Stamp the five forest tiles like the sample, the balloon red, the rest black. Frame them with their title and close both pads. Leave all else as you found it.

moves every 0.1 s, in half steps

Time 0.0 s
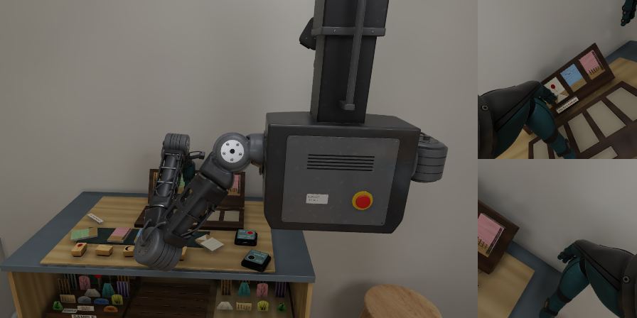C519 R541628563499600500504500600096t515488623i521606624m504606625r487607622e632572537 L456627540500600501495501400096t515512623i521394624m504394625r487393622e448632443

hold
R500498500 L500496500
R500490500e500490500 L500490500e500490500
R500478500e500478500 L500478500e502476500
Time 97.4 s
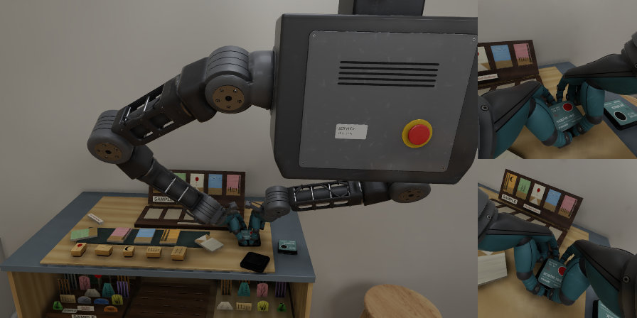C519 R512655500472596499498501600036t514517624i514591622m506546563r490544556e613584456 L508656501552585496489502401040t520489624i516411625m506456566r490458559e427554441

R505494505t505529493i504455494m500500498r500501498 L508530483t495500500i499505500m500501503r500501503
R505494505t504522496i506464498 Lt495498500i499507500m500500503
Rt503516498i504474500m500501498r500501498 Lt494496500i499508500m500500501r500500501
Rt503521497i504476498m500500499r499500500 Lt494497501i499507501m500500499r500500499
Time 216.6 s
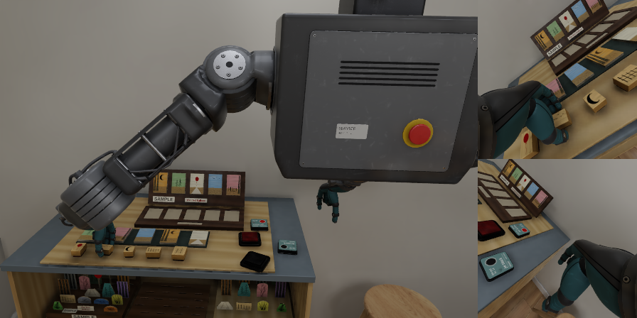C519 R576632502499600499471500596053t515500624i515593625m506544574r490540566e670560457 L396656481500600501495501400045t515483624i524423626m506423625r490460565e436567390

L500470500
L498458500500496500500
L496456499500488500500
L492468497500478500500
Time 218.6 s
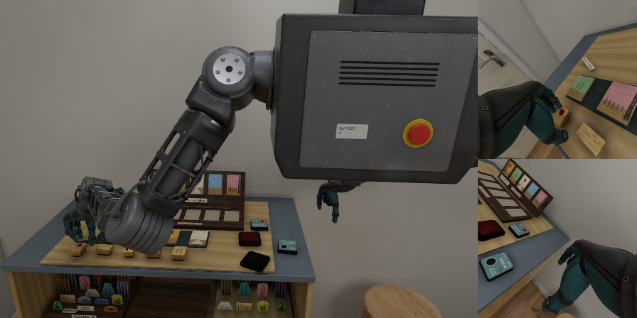C519 R576632502499600500471500596053t515500624i515593625m506544574r490540566e670560457 L381646478501600501590500456045t515483624i524423626m506423625r490460566e454583392

L485502496500460500500
L483500496500460500500
L481500497500462500500
L486502498498466500500
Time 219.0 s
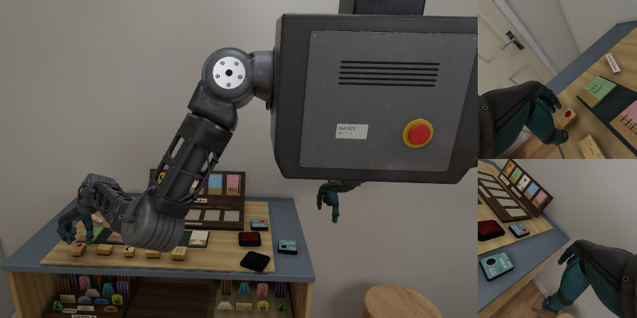C519 R576632502499600500471500596053t515500624i515593625m506544574r490540566e670560457 L378647477501600501598499483045t515483624i524423626m506423625r490460566e458588400

L488502498498472500500
L492502499500482500500
L494500499500488502500
hold
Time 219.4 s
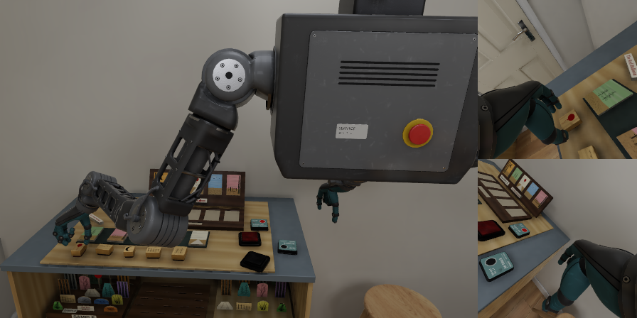C519 R576632502499600499471500596053t515500624i515593625m506544574r490540566e670560457 L376647477500600501600500498045t515483624i524423626m506423625r490460566e459589405

hold
hold
hold
L499506510500500498500
L501512520
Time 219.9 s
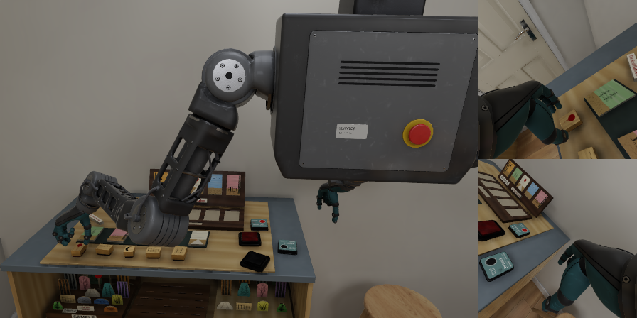C519 R576632502499600499471500596053t515500624i515593625m506544574r490540566e670560457 L376648477501600501600499499045t515483624i524423626m506423625r490460566e459589406

L501524520
L501534510e494500513
L500534502498500498500
L500524500
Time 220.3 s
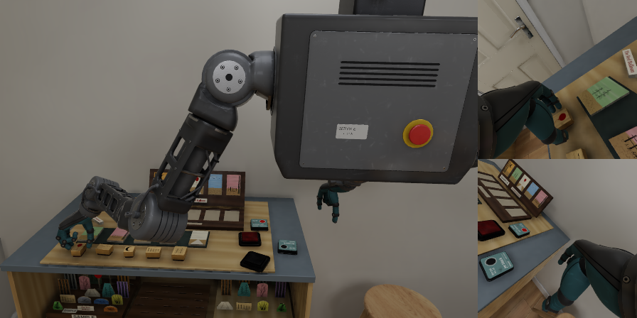C519 R576632502499600499471500596053t515500624i515593625m506544574r490540566e670560457 L376653480501600500600499499045t515483624i524423626m506423625r490460566e457589409

L500514502500500500500
hold
hold
hold
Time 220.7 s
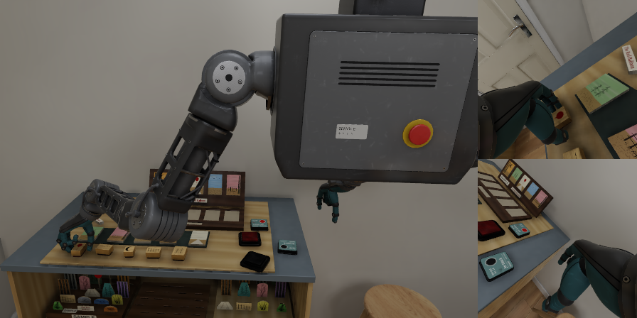C519 R576632502499600499471500596053t515500624i515593625m506544574r490540566e670560457 L376655480501600500600499499045t515483624i524423626m506423625r490460566e458589410

hold
Lt500495500i499506500m500505500
hold
Lt500495500i500506500m500505500
Lt500496500i500506500m500505500
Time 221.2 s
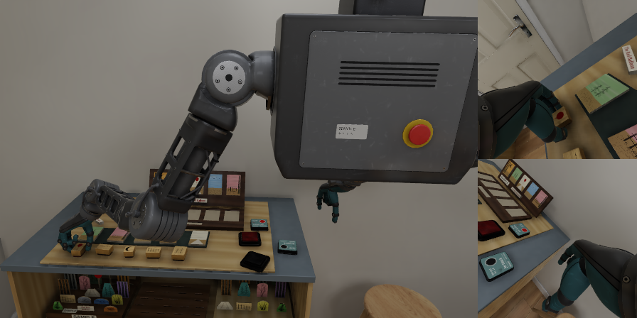C519 R576632502499600499471500596053t515500624i515593625m506544574r490540566e670560457 L376655480501600500600499499034t515478624i524430626m506429625r490460566e458589410

Lt500496500i500506500m500505500
Lt500496500i500506500m500505500
Lt500495500i500506500m500505500
Lt500499500i500502500m500501500
Lt501485496i499508497m500506497r500500499
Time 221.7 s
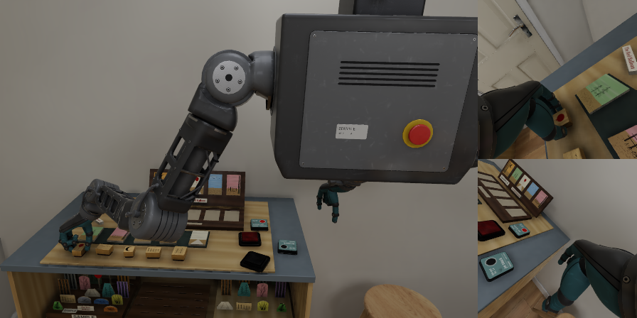C519 R576632502499600499471500596053t515500624i515593625m506544574r490540566e670560457 L376655480501600500600499499027t515476625i524435626m507433626r490460566e458589410

Lt503471490i498514494m499512494r500500497
Lt504463485i497519493m499517493
Lm499516493r500500497
L500496500t504464485m499517493r500500497
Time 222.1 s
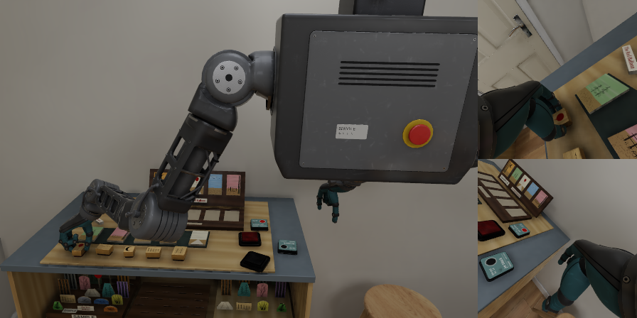C519 R576632502499600499471500596053t515500624i515593625m506544574r490540566e670560457 L376655480501600500600499499024t515473624i524435626m506434625r490460563e458589410

L500486500i497520493
L502472500r500500497
L516456502
L535448507r500499497
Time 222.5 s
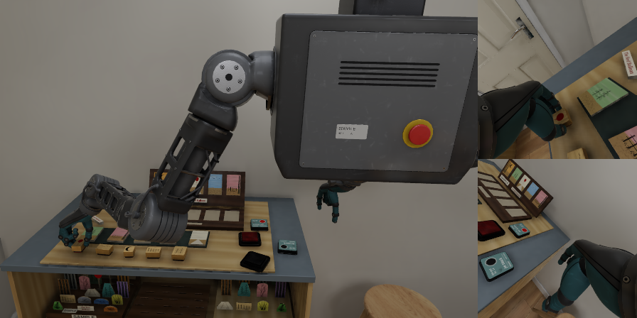C519 R576632502499600499471500596053t515500624i515593625m506544574r490540566e670560457 L377650480501600500600499499024t515473624i523435626m506434625r490460559e458589408

L566460511
L591476515
L607494517r500499499e551518478
L609500517500500500500e552516480
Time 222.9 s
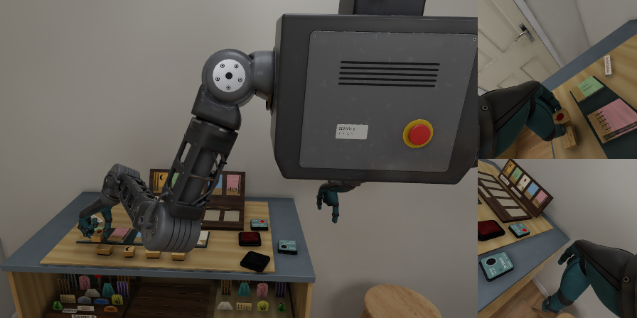C519 R576632502499600499471500596053t515500624i515593625m506544574r490540566e670560457 L394644483501600500600499499024t515473624i523435626m506434625r490459557e466592403

L608502519e548512483
L608502519r500499499e527504478
L608502519e517500479
L607502517e505498481
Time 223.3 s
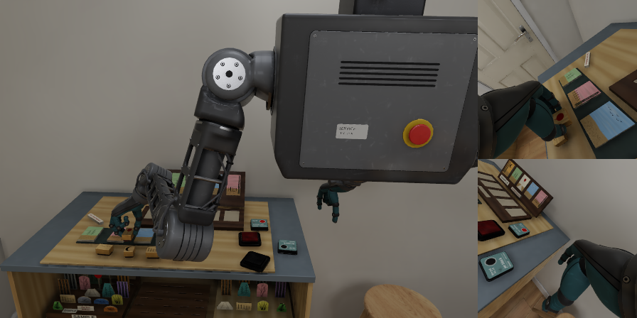C519 R576632502499600499471500596053t515500624i515593625m506544574r490540566e670560457 L417644486501600500600499499024t515473624i523435626m506434625r490457556e473594399

L610502519500500500500e508500489
L608502519e499498494
L609502517e510502501
L607502517e507504507
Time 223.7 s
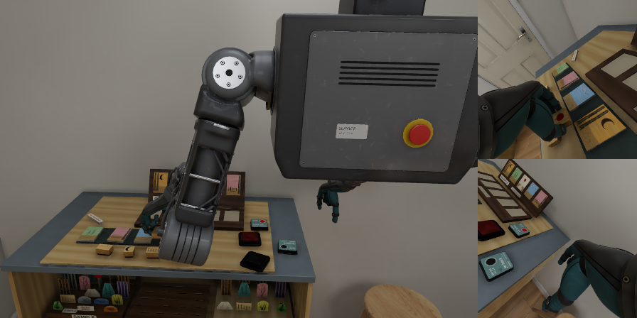C519 R576632502499600499471500596053t515500624i515593625m506544574r490540566e670560457 L439644489500600500600500499024t515473624i523435626m506434625r490457556e475594397

L610502519t503465486e508506515
L608502519e515508520
L608502519e510508527
L610502519e516510530
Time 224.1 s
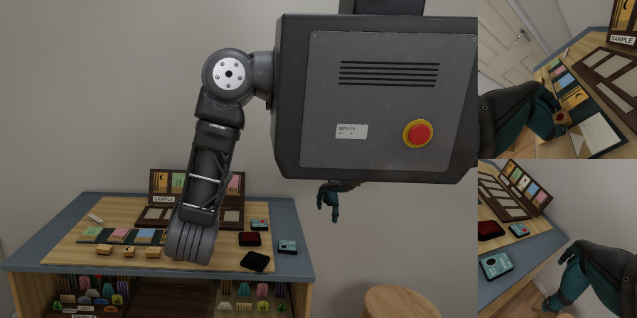C519 R576632502499600499471500596053t515500624i515593625m506544574r490540566e670560457 L463645493500600500600500499024t515473624i523435626m506434625r490457556e477595401

L606502517e533512532
L609502517e551514531
L609502517500500500500e555512532
L608500519e557510534
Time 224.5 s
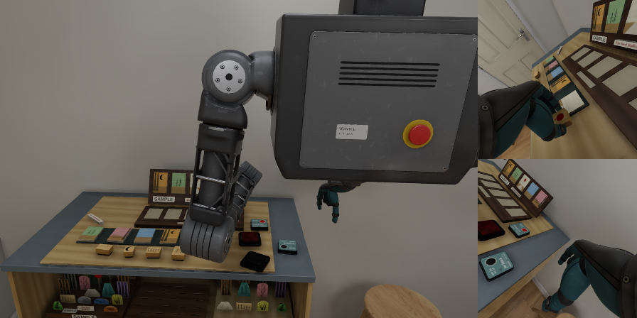C519 R576632502499600499471500596053t515500624i515593625m506544574r490540566e670560457 L485645496500600500600500499024t515473624i523435626m506434625r490457556e486598407

L606502517e557506534
L601502516e555504534
L587502514
L568500512
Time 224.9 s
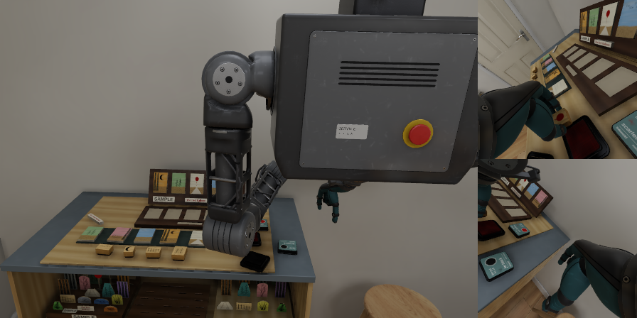C519 R576632502499600499471500596053t515500624i515593625m506544574r490540566e670560457 L506645499500600500600500499024t515473624i523435626m506434625r490457556e497599413

L548500509e521500521
L531500506e507500517
L514500502e499500510
hold
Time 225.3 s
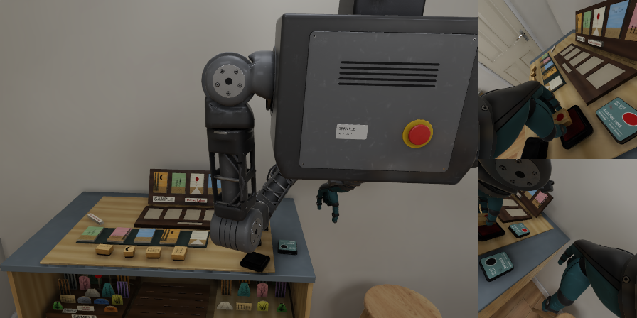C519 R576632502499600499471500596053t515500624i515593625m506544574r490540566e670560457 L513645500500600500600500499024t515473624i523435626m506434625r490457556e500599417

hold
hold
hold
L495508505500498500500
L491518509500496500500
